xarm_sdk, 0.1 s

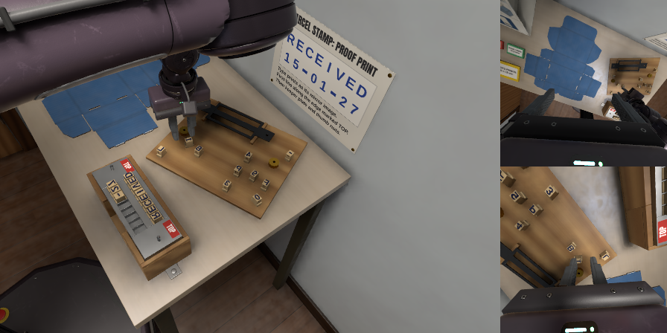R 474 -93 75, -1 0 -100, -91 42 1, 25. L 572 154 395, 0 0 -100, 9 -100 0, 110. Base. Camera 145 -501 635, 51 34 -79, 64 -76 8
right.set_servo_cartesian([474.1, -93.3, 75.3, 179.5, -0.4, -114.8])
right.set_gripper_position(193)
left.set_servo_cartesian([571.6, 154.0, 395.4, -179.8, 0.2, 5.1])
left.set_gripper_position(850)
base.move(0.0, 0.0, 0.0)

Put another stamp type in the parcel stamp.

right.set_servo_cartesian([491.0, -90.3, 57.3, 180.1, -0.2, -116.0])
left.set_servo_cartesian([571.6, 154.0, 395.3, -179.8, 0.2, 5.1])
base.move(0.1, 0.0, 0.0)
